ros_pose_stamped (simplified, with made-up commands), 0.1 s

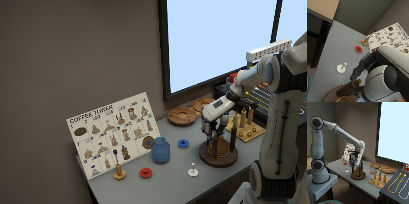R 374 -190 156, 0 2 -100, 64 77 1, 0, tips 8 51 177, 35 80 178, 10 63 99, -14 59 88, -31 58 79. Base. Camera -83 663 935, 59 -62 -52, -75 -66 -7
pose: {position: {x: 0.3739, y: -0.1899, z: 0.1563}, orientation: {x: -0.341, y: -0.940, z: -0.008, w: 0.005}}
gripper: {position: 0.0000}
thumb: {thumb_x: 0.0084, thumb_y: 0.0507, thumb_z: 0.1767}
index: {index_x: 0.0350, index_y: 0.0798, index_z: 0.1784}
middle: {middle_x: 0.0096, middle_y: 0.0629, middle_z: 0.0986}
ring: {ring_x: -0.0139, ring_y: 0.0590, ring_z: 0.0877}
little: {little_x: -0.0306, little_y: 0.0583, little_z: 0.0793}
base: {forward: 0.0000, left: 0.0000, turn_left: 0.000}

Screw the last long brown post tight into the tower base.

pose: {position: {x: 0.3734, y: -0.1903, z: 0.1556}, orientation: {x: -0.341, y: -0.940, z: -0.007, w: 0.005}}
thumb: {thumb_x: 0.0224, thumb_y: 0.0613, thumb_z: 0.1732}
index: {index_x: 0.0281, index_y: 0.0683, index_z: 0.1729}
middle: {middle_x: 0.0096, middle_y: 0.0628, middle_z: 0.0982}
ring: {ring_x: -0.0140, ring_y: 0.0589, ring_z: 0.0874}
little: {little_x: -0.0305, little_y: 0.0583, little_z: 0.0789}
base: {forward: 0.0001, left: 0.0000, turn_left: 0.000}
